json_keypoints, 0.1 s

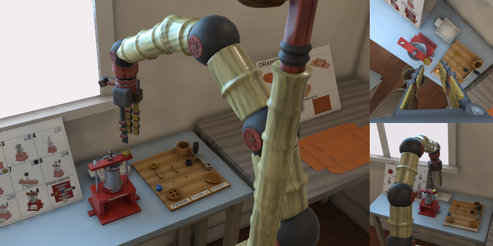R 686 -48 284, -1 1 -100, 47 -89 -1, 42. Camera -304 641 1118, 61 -57 -55, -67 -74 3
{"arm": {"points": [687.5, -48.7, 404.1, 671.8, -20.4, 284.4, 700.8, -75.6, 283.8]}}

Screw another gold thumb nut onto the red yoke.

{"arm": {"points": [702.1, -86.2, 433.0, 677.5, -64.4, 313.5, 723.2, -106.9, 312.6]}}
